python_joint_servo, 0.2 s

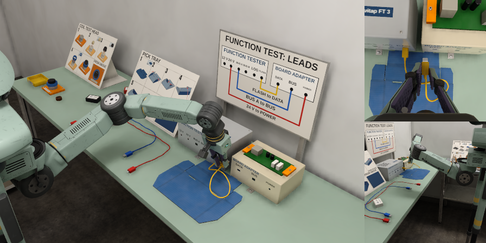R joints -3 111 86 75 90 93 105, 778 -345 114, 34 1 -94, 5 -100 1, 16. Torso joints 583. Base. Camera -4 -968 909, 58 62 -53, 73 -68 0
arm.servo_j([-0.056, 1.930, 1.506, 1.310, 1.576, 1.627, 1.840])
arm.gripper.move(0.016)
torso.move(0.583)
base.move(0.000, 0.000, 0.000)

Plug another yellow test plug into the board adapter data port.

arm.servo_j([-0.003, 1.881, 1.557, 1.269, 1.630, 1.566, 1.868])
arm.gripper.move(0.000)
